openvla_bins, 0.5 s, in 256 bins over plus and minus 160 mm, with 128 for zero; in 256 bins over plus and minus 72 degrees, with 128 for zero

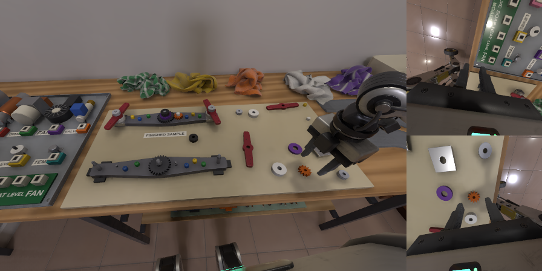R 297 70 414, 0 65 76, 31 72 -62, 50. L -467 85 263, 0 65 76, -7 -76 65, 24. Base. Head -10 49. Camera 1270, 0 -65 -76

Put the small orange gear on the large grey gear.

128 133 134 128 128 128 115 128 128 128 128 128 128 56 128 128 128 128 128
